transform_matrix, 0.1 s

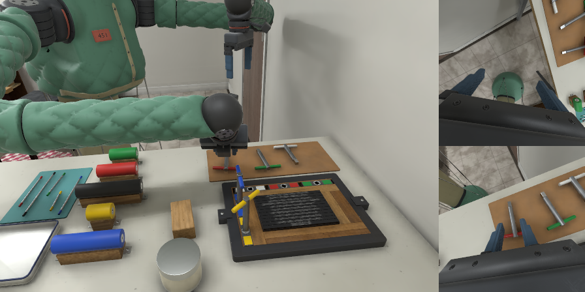R 782 -180 45, -31 54 -79, 87 50 0, 34. L 672 88 185, 0 0 -100, 0 -100 0, 110. Camera 1120 -696 432, -49 71 -52, 83 55 -4
right matrix: -0.393 0.867 -0.307 0.782 0.681 0.499 0.536 -0.180 0.618 0.002 -0.786 0.045; gripper: 0.034
left matrix: 1.000 0.000 -0.002 0.672 0.000 -1.000 0.002 0.088 -0.002 -0.002 -1.000 0.185; gripper: 0.110

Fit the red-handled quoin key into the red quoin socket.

right matrix: -0.394 0.866 -0.307 0.780 0.681 0.499 0.536 -0.175 0.618 0.002 -0.786 0.038
left matrix: 1.000 0.000 -0.001 0.672 0.000 -1.000 0.001 0.089 -0.001 -0.001 -1.000 0.185
